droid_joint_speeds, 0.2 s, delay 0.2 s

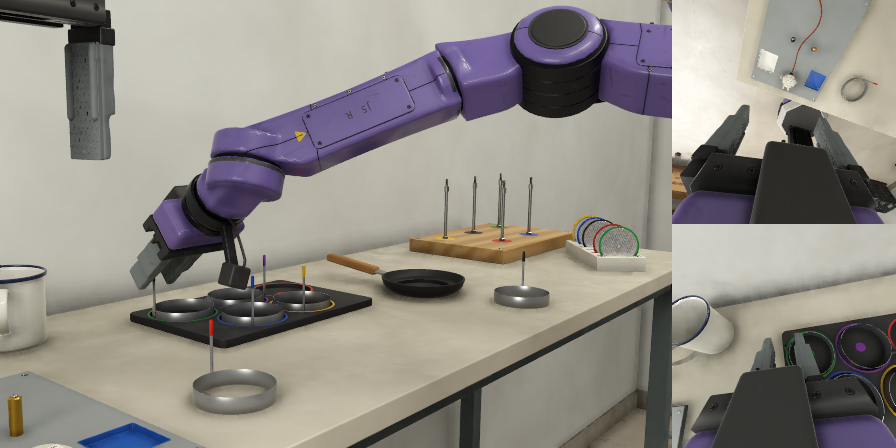R joints 102 -9 46 48 66 49 -114, 761 6 67, 77 -4 -64, -5 -100 0, 30. L joints 157 51 32 98 -21 -107 67, 480 338 234, 0 0 -100, 12 -99 0, 94. Torso joints 654. Camera 55 592 250, 59 -79 -14, -80 -60 1

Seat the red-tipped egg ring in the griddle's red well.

[0.42, 0.14, 0.15, 0.80, 0.08, 0.15, 0.04, 0.68, -0.01, -0.01, 0.00, -0.01, 0.00, 0.00, -0.01, 0.00, 0.000]
